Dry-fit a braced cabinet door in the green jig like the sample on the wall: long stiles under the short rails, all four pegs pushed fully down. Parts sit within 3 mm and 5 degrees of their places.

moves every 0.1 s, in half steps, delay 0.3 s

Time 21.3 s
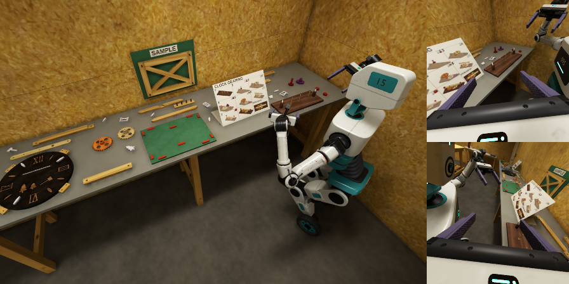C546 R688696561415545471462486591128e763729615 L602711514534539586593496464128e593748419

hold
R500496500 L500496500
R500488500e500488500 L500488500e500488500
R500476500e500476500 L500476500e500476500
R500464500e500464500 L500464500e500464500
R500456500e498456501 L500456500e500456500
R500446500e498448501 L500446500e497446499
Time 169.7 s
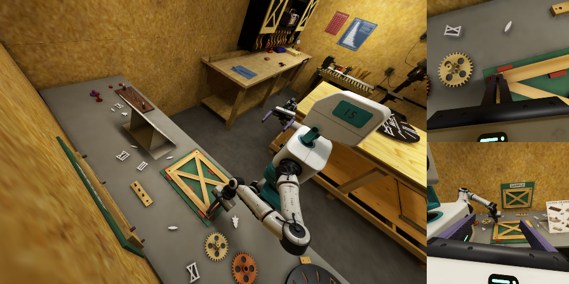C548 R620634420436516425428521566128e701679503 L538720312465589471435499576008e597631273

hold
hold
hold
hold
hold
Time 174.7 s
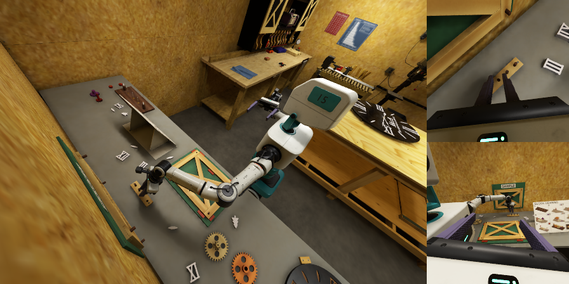C548 R598634441436516425428521566128e679679524 L443715332456589491480500598026e543650312

L500514500500498500500
L500530500
L500534500
L500528500
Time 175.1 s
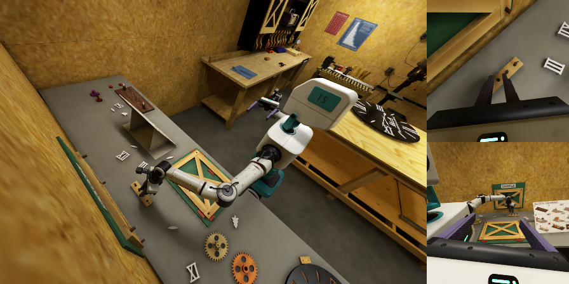C548 R598634441436516425428521566128e679679524 L443716332456589491480500598026e543650313

L502516500
hold
hold
L498500500500500500474
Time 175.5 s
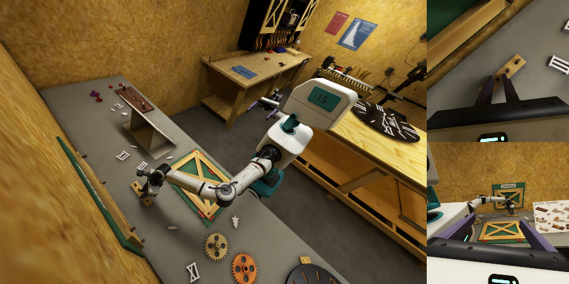C548 R598634441436516425428521566128e679679524 L443722332456589491479500598026e543651313

hold
L500500500
hold
hold
hold
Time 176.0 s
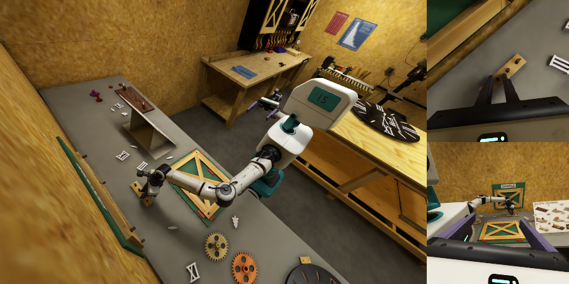C548 R598634441436516425428521566128e679679524 L443723332456589491479500598026e542651313

hold
hold
L500468500
L502440506500502500500
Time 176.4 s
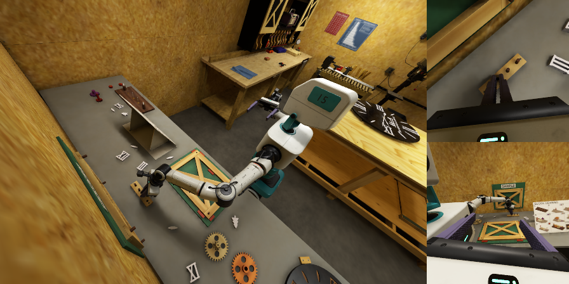C548 R598634441436516425428521566128e679679524 L443723332456589491479500598009e543651313

L519434526500504500500
L533448549500508500500
L545470565500512500500
L552490577500516500500
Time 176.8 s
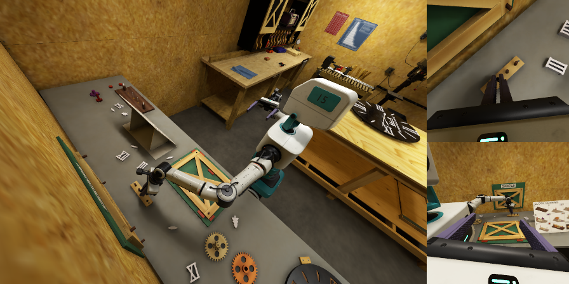C548 R598634441436516425428521566128e679679524 L443716333456589491480500598009e543650312

L554500581500516498500
L556502583500516498500
L556502583500516498500
L556500583502516500500
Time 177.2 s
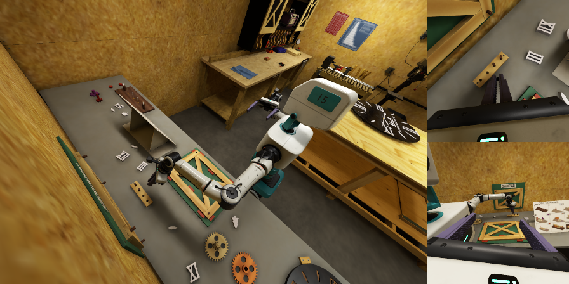C548 R598634441436516425428521566128e679679524 L453708346454589495489500599009e546647309

L552504577502514500500
L545510567500512498500
L529526543500510498500
L510538516
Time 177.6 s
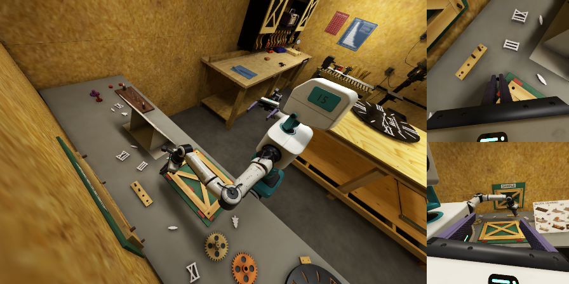C548 R598634441436516425428521566128e679679524 L465708365454589500501500600009e546647309

L502528502
hold
L500500500
L500500500
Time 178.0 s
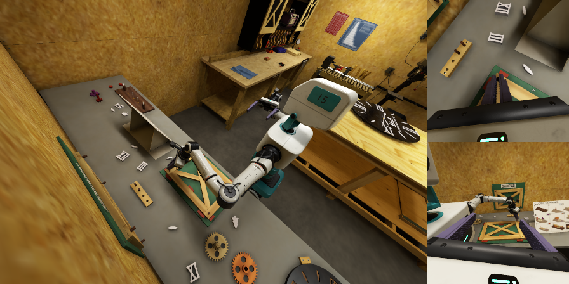C548 R598634441436516425428521566128e679679524 L472714374455589503507500600009e545648311

hold
L500504500
L502506500
L502512500
L502516498
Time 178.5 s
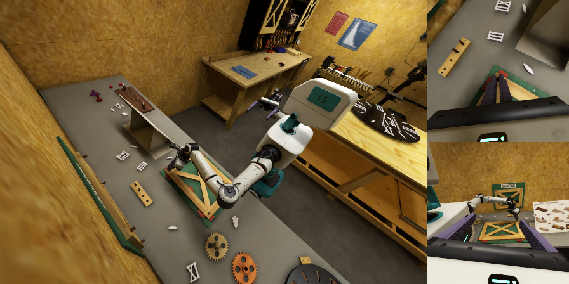C548 R598634441436516425428521566128e679679524 L472715374455589503507500600009e545648311

L500512500
hold
hold
hold
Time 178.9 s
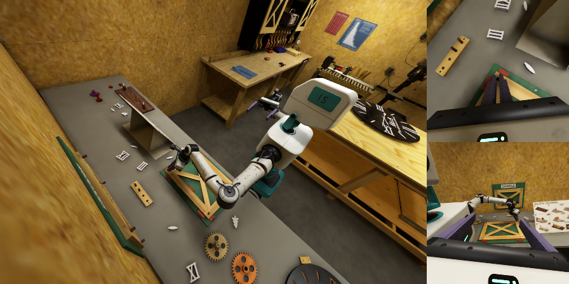C548 R598634441436516425428521566128e679679524 L472717374455589503507500600009e545649311

L500506500
L500512500
L500516500
L502516500
L500508500
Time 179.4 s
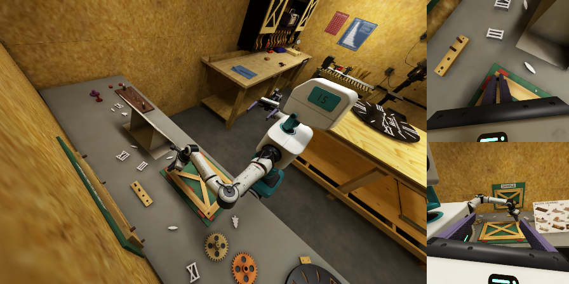C548 R598634441436516425428521566128e679679524 L472719374455589503507500600009e545649311

hold
hold
L500502500500500500517
hold
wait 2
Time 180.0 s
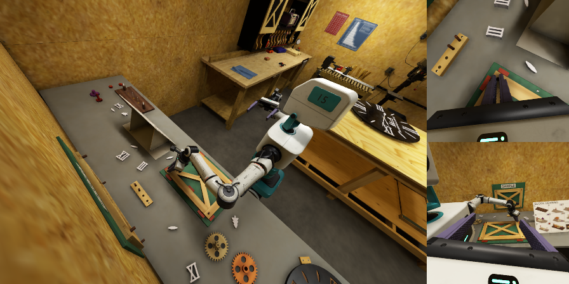C548 R598634441436516425428521566128e679679524 L472721374455589503507500600009e545649311

hold
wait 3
L496466498
L490436490500498500500
L467444465500492500500
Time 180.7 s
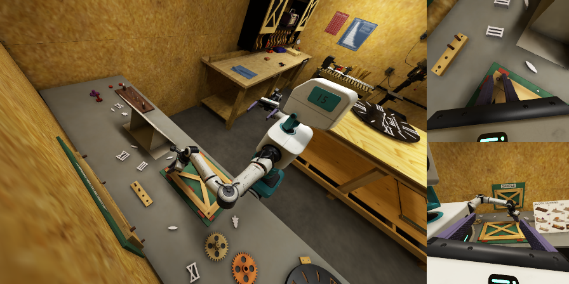C548 R598634441436516425428521566128e679679524 L472721374455589503507500600026e545649311

L439470441500488500500
L425488428500488500500
L422494426500486500500
L424496426500486500500
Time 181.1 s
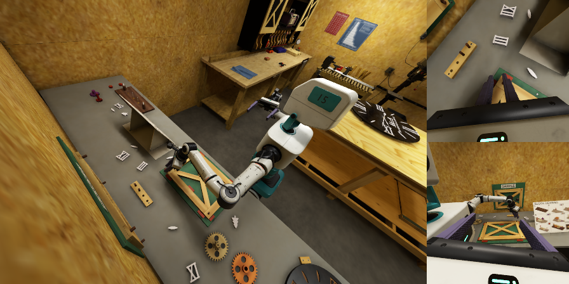C548 R598634441436516425428521566128e679679524 L467711369455589501503500600026e545648310

L425496428500486502503
L422496426500486502500
L427502429498486502500e473514533
L449524451498490502500
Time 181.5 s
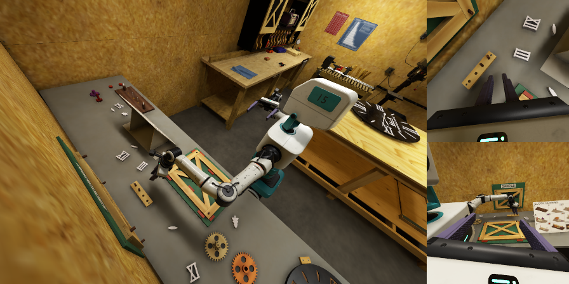C548 R598634441435516425428521567128e679679524 L450709353456590497493500600026e543650313

L471542475
L488534488498498502500
L496512496
hold
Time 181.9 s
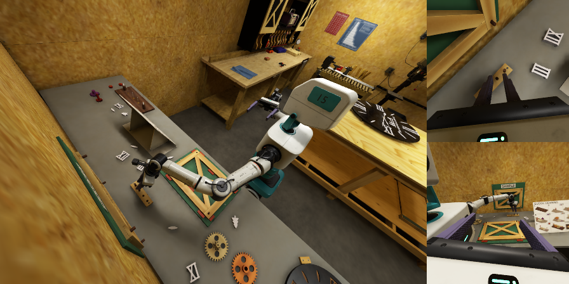C548 R598634441435516425428521567128e679679524 L437713340456590494485500599029e538653319

hold
hold
hold
L500514500
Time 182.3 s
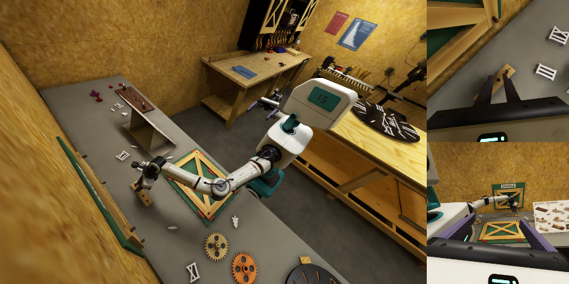C548 R598634441436516425428521566128e679679524 L436716339455589493484500599029e537654320

L500528500
L500534500
L500528500
L500516500
hold
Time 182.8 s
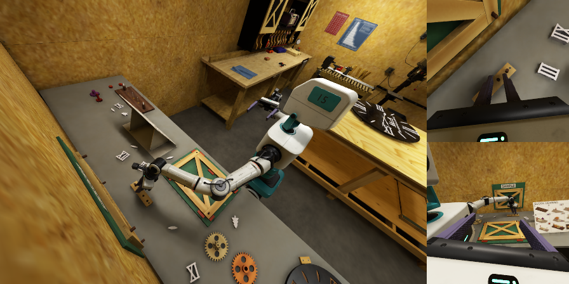C548 R598634441436516425428521566128e679679524 L436720339455589493484500599029e537655320

L500500500
L500498502500500500471
hold
L500500500
hold
